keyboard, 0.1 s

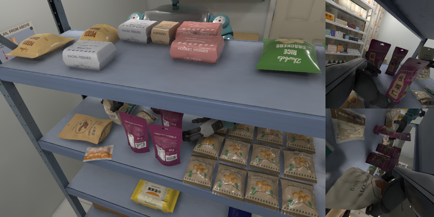R -275 556 775, -65 45 -61, 68 -1 -74, 69, tips 15 4 125, 21 86 126, 4 89 125. L 58 604 655, -72 47 51, 58 0 82, 76, tips 15 -1 125, 21 -92 126, 4 -92 126. Base. Camera 1814, -5 61 79, 100 8 0

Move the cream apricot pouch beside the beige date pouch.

R> d8 f1 s7 k2 q4 j2 x2 L> x1
